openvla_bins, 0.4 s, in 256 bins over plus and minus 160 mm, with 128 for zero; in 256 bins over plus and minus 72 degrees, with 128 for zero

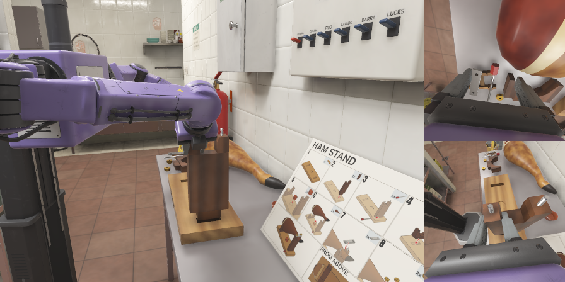R -49 18 754, -12 46 88, 97 -12 20, 34. L -94 14 1487, -12 97 22, 24 24 -94, 94. Base. Camera 469, -1 -97 -25

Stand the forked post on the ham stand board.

128 135 129 128 128 128 66 128 128 128 128 128 128 255 128 128 128
